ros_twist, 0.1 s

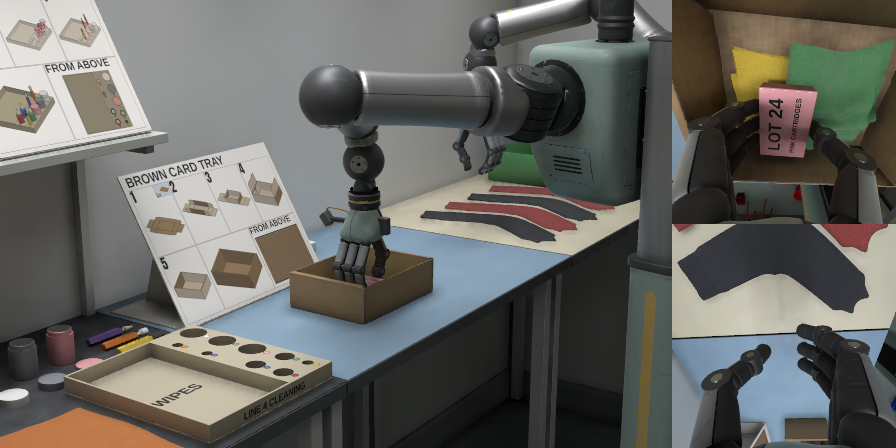R 550 -222 165, 0 0 -100, -98 -22 -1, 30, tips 0 -24 145, 23 23 147, 0 23 146, -23 23 147. L 349 338 47, -1 -1 -100, 18 -98 1, 51, tips 0 35 145, 23 -33 147, 0 -33 147, -23 -33 147. Base. Camera -1010 1658 646, 71 -65 -25, -68 -74 -1

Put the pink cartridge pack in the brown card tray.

right_twist: {linear: {x: 0.000, y: 0.000, z: 0.000}, angular: {x: 0.00, y: 0.00, z: 0.00}}
right_gripper: {position: 0.030}
right_thumb: {thumb_x: 0.000, thumb_y: 0.000, thumb_z: 0.000}
right_index: {index_x: 0.000, index_y: 0.000, index_z: 0.000}
right_middle: {middle_x: 0.000, middle_y: 0.000, middle_z: 0.000}
right_ring: {ring_x: 0.000, ring_y: 0.000, ring_z: 0.000}
left_twist: {linear: {x: -0.004, y: 0.003, z: -0.029}, angular: {x: 0.00, y: 0.00, z: 0.00}}
left_gripper: {position: 0.036}
left_thumb: {thumb_x: 0.000, thumb_y: 0.000, thumb_z: 0.000}
left_index: {index_x: 0.000, index_y: 0.000, index_z: 0.000}
left_middle: {middle_x: 0.000, middle_y: 0.000, middle_z: 0.000}
left_ring: {ring_x: 0.000, ring_y: 0.000, ring_z: 0.000}
cmd_vel: {linear: {x: 0.000, y: 0.000}, angular: {z: 0.00}}
